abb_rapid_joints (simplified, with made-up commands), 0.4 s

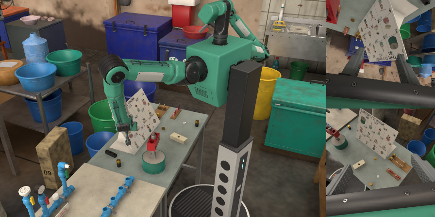R joints 7 67 36 131 -63 89 -23, 386 -340 667, 37 67 -64, 91 -39 13, 110. L joints -25 112 -45 125 -113 -29 -7, 335 408 308, 52 -57 -63, 74 68 0, 60. Torso joints 848. Base. Camera -775 1314 1277, 59 -63 -51, -73 -68 0
T_ROB_R: MoveAbsJ [7.2,67.0,36.3,131.4,-62.8,89.4,-23.4], v10, fine, tool0;
T_ROB_R: g_MoveTo 110.0;
T_ROB_L: MoveAbsJ [-24.7,112.3,-45.3,125.4,-113.3,-29.0,-7.2], v10, fine, tool0;
T_ROB_L: g_MoveTo 59.8;
Set_torso [848.2];
Set_base [0.0,0.0,0.0];

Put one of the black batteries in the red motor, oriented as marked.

T_ROB_R: MoveAbsJ [7.2,66.9,36.5,131.4,-62.7,89.5,-23.4], v10, fine, tool0;
T_ROB_L: MoveAbsJ [-25.8,93.9,-35.0,114.3,-109.1,-13.2,-9.7], v300, fine, tool0;
T_ROB_L: g_MoveTo 51.8;
Set_base [0.1,-0.1,0.0];
